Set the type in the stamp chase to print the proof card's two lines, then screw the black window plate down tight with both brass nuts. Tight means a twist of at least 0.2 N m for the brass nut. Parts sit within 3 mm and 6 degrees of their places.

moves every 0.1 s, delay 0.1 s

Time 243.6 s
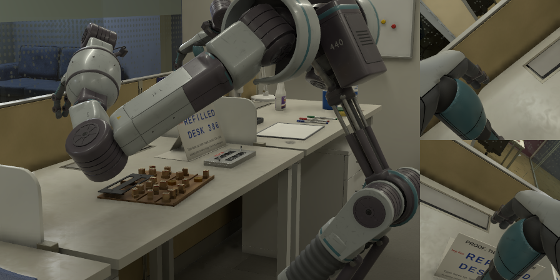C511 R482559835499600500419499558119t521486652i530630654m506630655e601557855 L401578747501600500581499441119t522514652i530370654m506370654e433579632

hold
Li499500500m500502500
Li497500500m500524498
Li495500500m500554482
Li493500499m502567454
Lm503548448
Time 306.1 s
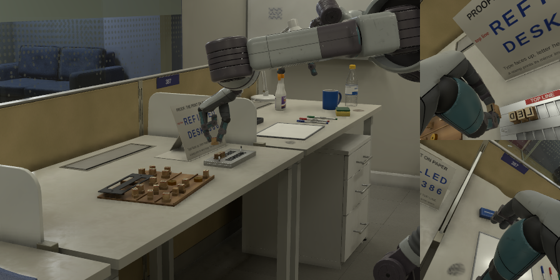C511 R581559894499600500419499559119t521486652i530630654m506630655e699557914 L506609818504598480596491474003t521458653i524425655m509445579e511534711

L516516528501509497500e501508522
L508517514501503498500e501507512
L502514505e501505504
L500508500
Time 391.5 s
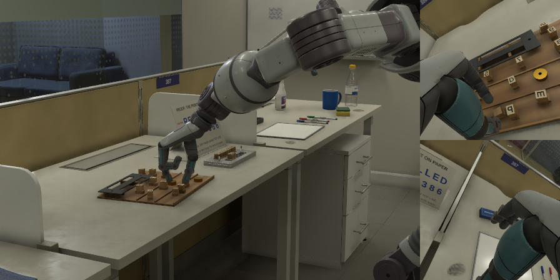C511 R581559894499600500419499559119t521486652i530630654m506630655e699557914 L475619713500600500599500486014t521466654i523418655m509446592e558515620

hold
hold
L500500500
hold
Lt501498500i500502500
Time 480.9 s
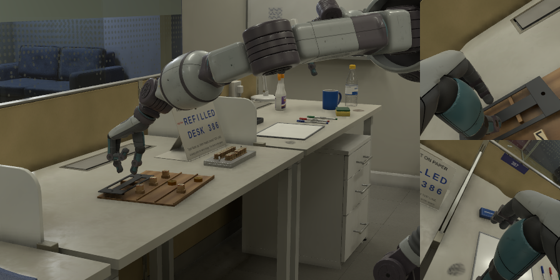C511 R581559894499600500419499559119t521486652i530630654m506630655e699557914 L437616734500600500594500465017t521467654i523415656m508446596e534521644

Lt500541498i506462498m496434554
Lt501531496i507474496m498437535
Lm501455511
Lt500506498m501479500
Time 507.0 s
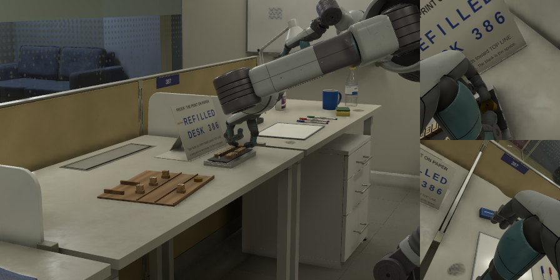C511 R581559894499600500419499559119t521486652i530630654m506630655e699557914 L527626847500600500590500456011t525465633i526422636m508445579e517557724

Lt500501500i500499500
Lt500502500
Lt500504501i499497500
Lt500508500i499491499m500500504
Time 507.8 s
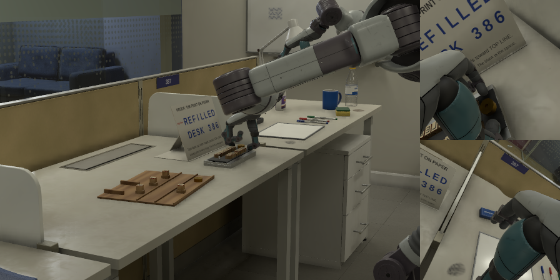C511 R581559894499600500419499559119t521486652i530630654m506630655e699557914 L526626847500600500590500456032t523478638i524405638m508446588e517557724

Lt498512515i498494515m500500505
Lt499516512i499492511
L501511497t500518507
Lt500519503
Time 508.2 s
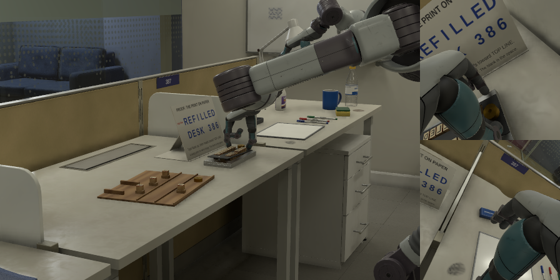C511 R581559894499600500419499559119t521486652i530630654m506630655e700557914 L526623848501600500590500456035t522475653i521394654m508446593e517556725

Lt501520499
Lt501522498
Lt502525498
Lt502523499
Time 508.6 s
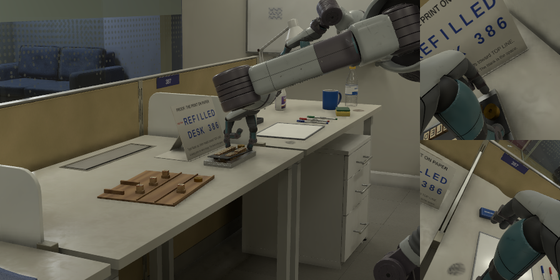C511 R581559894499600500419499559119t521486652i530630654m506630655e699557914 L526623847502600500590498456043t523483651i521394655m508446593e517556725

L501512497
L500503498t500498501
L500496499499502500500t498491502
L499492499498509500500t498491502e495487494
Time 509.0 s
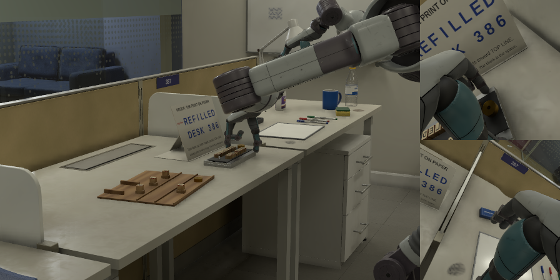C511 R581559894499600500419499559119t521486652i530630654m506630655e699557914 L527624847500600500589500455056t523496652i521393655m508446593e517556724

L498488500497518501500t498498501i500502500e493481489
L498489500496527501500t499496501i500505500m500500499e492478484
L498490500496533500500t500498500i499500500m500500501e493478482
L497491500495536500500i500498500m500500501e493476483
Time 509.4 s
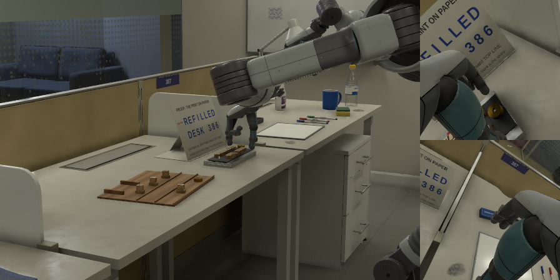C511 R581559894499600500419499559119t521486652i530630654m506630655e699557914 L526620847497600495569498428049t521491653i521397655m508446592e514548719

L496491499495537499500i500497500m500500501e493473485
L496492499495537498500e493472489
L494493499494536498500
L494493500494536497500
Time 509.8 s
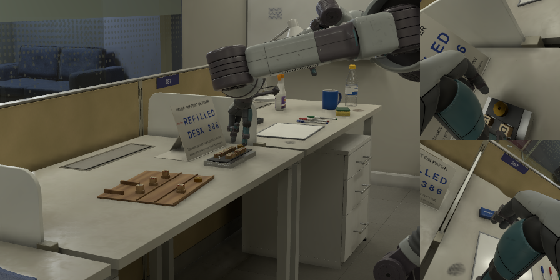C511 R581559894499600500419499559119t521486652i530630654m506630655e699557914 L525617846494599489525491404050t522490653i521394655m508446593e512538716

L493493500494536496500
L493496499494534496500
L494499499494531496500
L496503500494526496500
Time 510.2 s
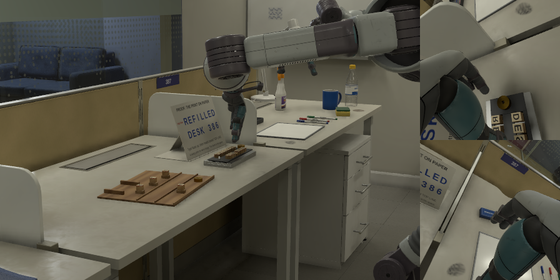C511 R581559894499600500419499559119t521486652i530630654m506630655e699557914 L522615845492598484478483404050t522490653i521394655m508446593e511533719

L497504500495521497500
L500506500497513498500e501502512
L500506500498507499500
hold
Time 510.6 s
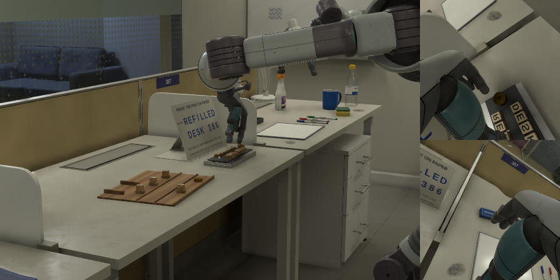C511 R581559894499600500419499559119t521486652i530630654m506630655e699557914 L521617845491598482458480412050t522490653i521394655m508446593e511533724

L500502500
L500501500
hold
hold
L496501493
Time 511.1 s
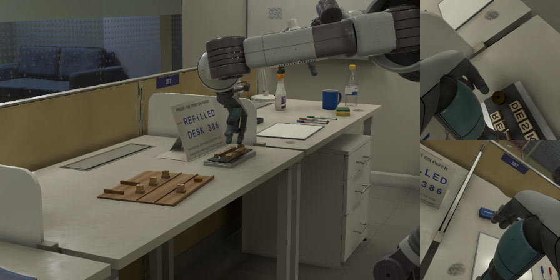C511 R581559894499600500419499559119t521486652i530630654m506630655e700557914 L521618845491598481457479412050t522490653i521394655m508446593e511534724

L489504482
L493505482
L506503493
L517500501
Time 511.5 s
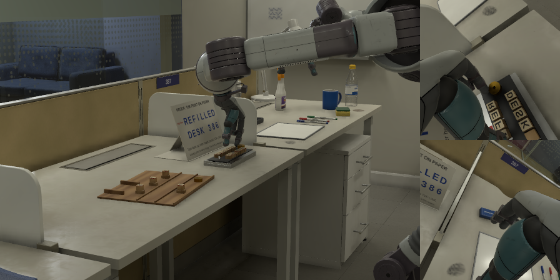C511 R580559894499600500419499559119t521486652i530630654m506630655e700557914 L519619840491598482457480412051t522490653i520392654m508446593e511535719

L520501498i502502500e499496500
L518501490
L512500482i503507501
L510500489i503509501
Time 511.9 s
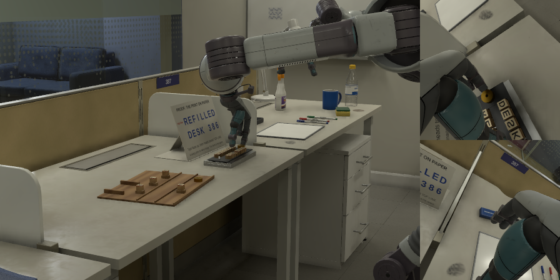C511 R581559894499600500419499559119t521486652i530630654m506630655e700557914 L526619839491598482457479412053t522490653i521388654m508446593e511534717

L512500508i502510501
L501500523i500508500
L481500526i499501500
L468500511i499497500e501500510
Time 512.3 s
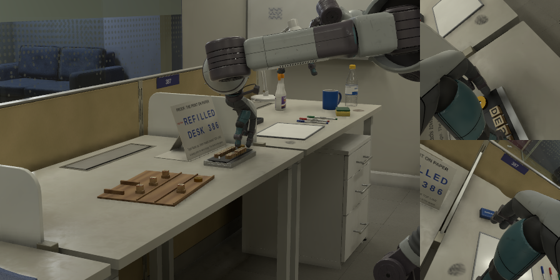C511 R581559894499600500419499559119t521486652i530630654m506630655e699557914 L527619842491598481457479412048t522490653i523398655m508446593e511535722

L472500489i499496500e499496491
L488500482e499497485
L507500491e500501493
L518499501500501500500e500500501
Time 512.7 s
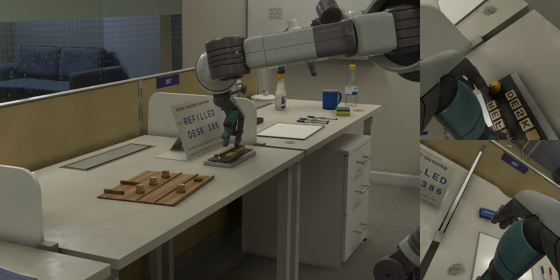C511 R580559894499600500419499559119t521486652i530630654m506630655e700557914 L518619840491598482457479412051t522490653i520393655m508446593e511534719

L521501499e500500499
L518500491e499498492
L513499482i503506500
L511500489i503508501
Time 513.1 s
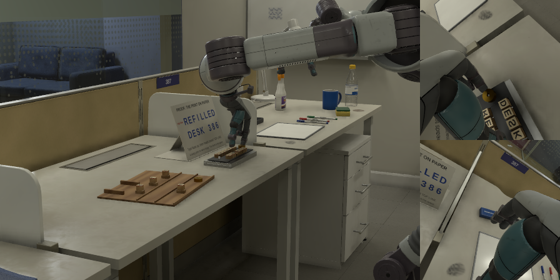C511 R581559895499600500419499559119t521486652i530630654m506630655e700557914 L525619839491598481457479412054t522490653i520387654m508446593e511533717

L513501507i502512501
L501501522i500511501
L481500526i500505500
L469500511i499498500e501500510
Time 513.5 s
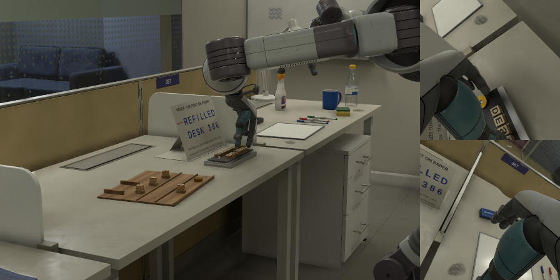C511 R581559894499600500419499559119t521486652i530630654m506630655e699557914 L527619842491598481456479412048t522490653i523398655m508446593e511535722

L473500489i499496500e499496491
L488500482e499497484
L506500492
L517499502
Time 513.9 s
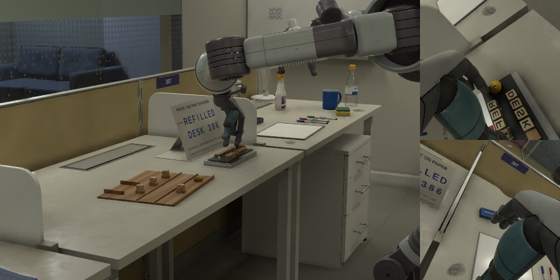C511 R580559894499600500419499559119t521486652i530630654m506630655e699557914 L519619839491598481457479412050t522490653i521394655m508446593e511534719

L520500500
L519500490i502501500
L513500481
L511500488i503507500
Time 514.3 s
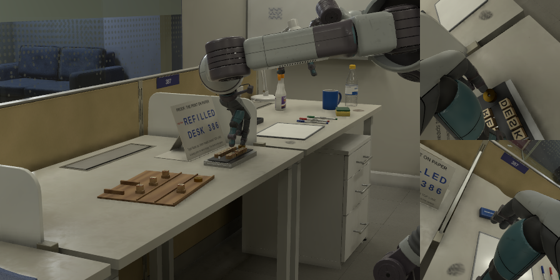C511 R581559895499600500419499559119t521486652i530630654m506630655e700557914 L526619839491598481457479412053t522490653i520387654m508446593e511534717

L513501507i502511501e500499511
L501501523i501511501e500499523
L480501526i500504500e501500525
L468500511i499499500
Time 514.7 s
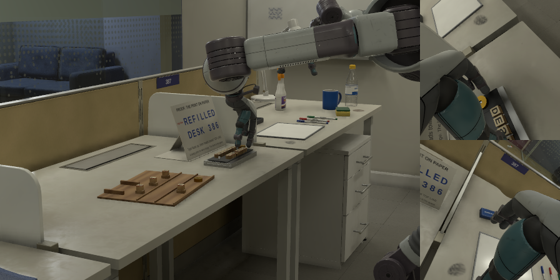C511 R581559894499600500419499559119t521486652i530630654m506630655e699557914 L527619842491598481456479412049t522490653i523397655m508446593e511534723

L473499489i499497500
L489500482i499497500
L506500492
L518500501
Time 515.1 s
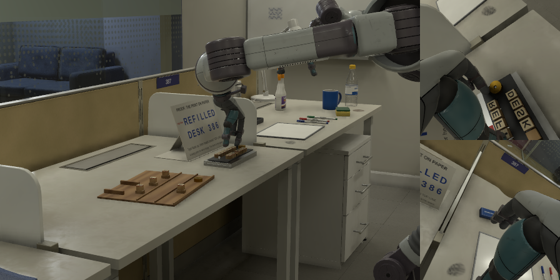C511 R580559894499600500419499559119t521486652i530630654m506630655e700557914 L519619840491598481457479412050t522490653i521394655m508446593e511535719

L521501500
L518501490
L512500481e499496485
L510500488i503506501
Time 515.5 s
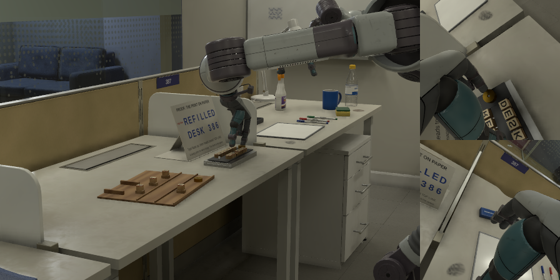C511 R581559895499600500419499559119t521486652i530630654m506630655e700557914 L525619839491598482457479412053t522490653i520387654m508446593e511534717

L513501507i502511501
L501501523i501511501
L480501526i500505500
L468500511i499499500e500499510
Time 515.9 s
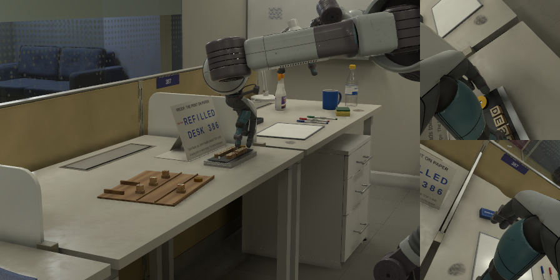C511 R581559894499600500419499559119t521486652i530630654m506630655e699557914 L527619842491598481456479412049t522490653i523397655m508446593e511535722

L473500488i499497500e499497490
L489499482
L506499492
L517500501
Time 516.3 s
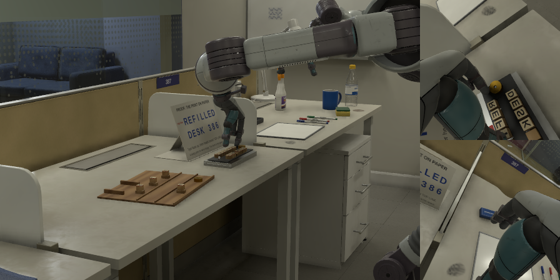C511 R580559894499600500419499559119t521486652i530630654m506630655e699557914 L519619840491598482457480412050t522490653i521394655m508446593e511534719

L520501500i501499500
L519501490
L513501481i503504500
L511500488i503507500e499496493
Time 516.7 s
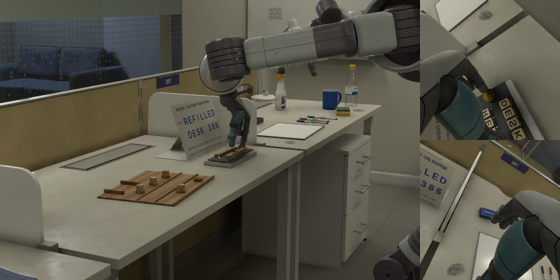C511 R581559895499600500419499559119t521486652i530630654m506630655e700557914 L525619839491598482457479412054t522490653i520387654m508446593e511534717

L513501507i502511501
L501501523i501511501
L480501526i500504500
L473500518i499499500
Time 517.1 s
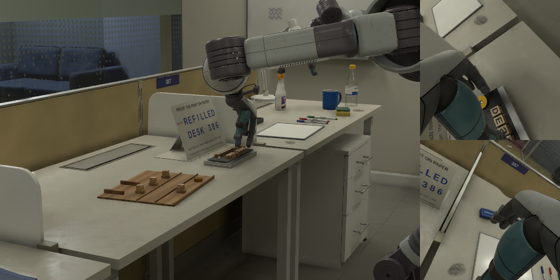C511 R581559894499600500419499559119t521486652i530630654m506630655e699557914 L527619842491598481456479412049t522490653i523397655m508446593e511535722

L484499507i499497500
Li499497500
hold
hold
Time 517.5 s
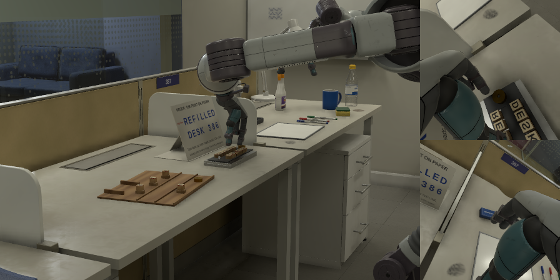C511 R580559894499600500419499559119t521486652i530630654m506630655e699557914 L521619845491598481456479412050t522490653i522395655m508446593e511535724

L500501501
hold
hold
L500501501
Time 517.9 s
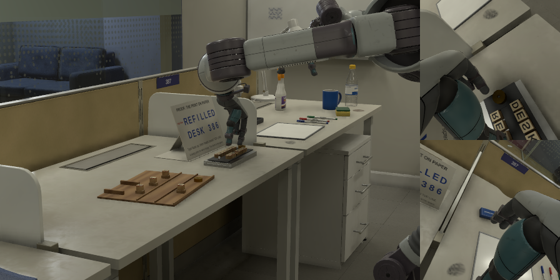C511 R581559894499600500419499559119t521486652i530630654m506630655e699557914 L521619845491598481456479412050t522490653i522394655m508446593e511535724

hold
hold
hold
L498499497
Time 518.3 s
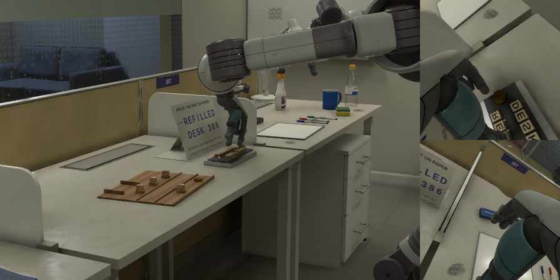C511 R581559894499600500419499559119t521486652i530630654m506630655e699557914 L521620846491598481456479412050t522490653i522394655m508446593e511536725

L493499487e499495488
L490499479
L499499485
L513501496
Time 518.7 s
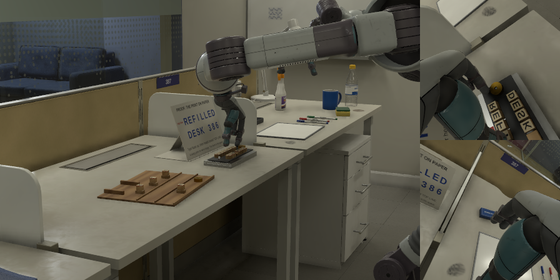C511 R580559894499600500419499559119t521486652i530630654m506630655e700557914 L519619840491598482457479412050t522490653i521394654m508446593e511534719

L519500501
L520501496
L516501486
L511501482i503505501
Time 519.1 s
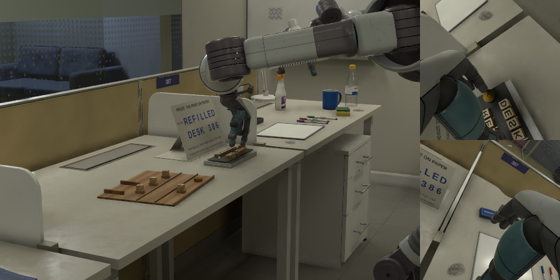C511 R581559895499600500419499559119t521486652i530630654m506630655e700557914 L526619839491598482457479412053t522490653i520388654m508446593e511534718

L511501496i502508501e499497499
L510502515i501510501
L494501526i500508500
L474500522i499500500
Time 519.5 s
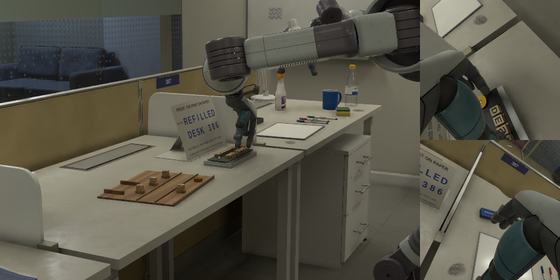C511 R581559894499600500419499559119t521486652i530630654m506630655e699557914 L528620842491598481456479412049t522490653i522397655m508446593e511534721

L469499502500499500500i499497500
L478500483e499497485
L496500484
L511499496
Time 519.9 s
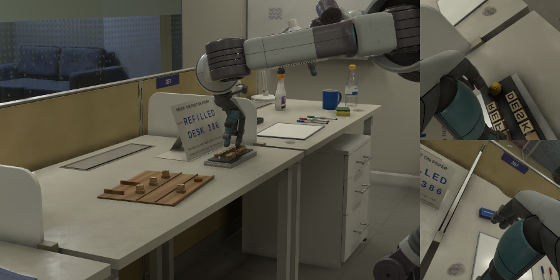C511 R580559894499600500419499558119t521486652i530630654m506630655e699557914 L519619840491598482457480412050t522490653i521394655m508446593e511534719

L519501502
L521501497
L516501486i502503500
L511500482i503505500
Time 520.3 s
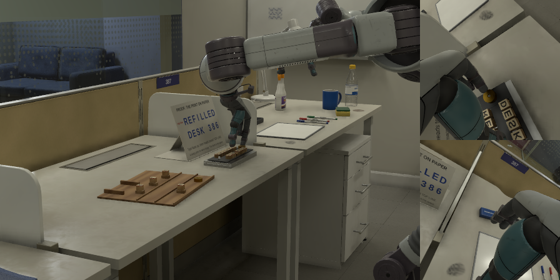C511 R581559895499600500419499559119t521486652i530630654m506630655e700557914 L526619839491598482458479412053t522490653i520388654m508446593e511534718

L511501495i503508500
L511501514i502511501e500499517
L494501525i500508500e500498526
L474500523i499500500
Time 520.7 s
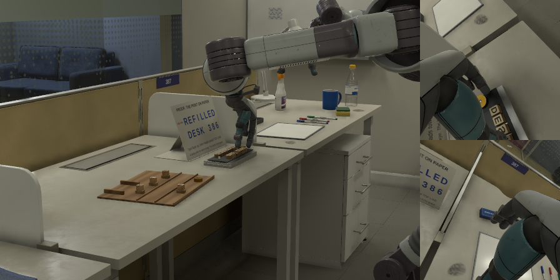C511 R581559894499600500419499559119t521486652i530630654m506630655e699557914 L528619841491598481457479412049t522490653i523397655m508446593e511534721

L469500502i499497500
L478500484
L495500484i499498500
L511500496
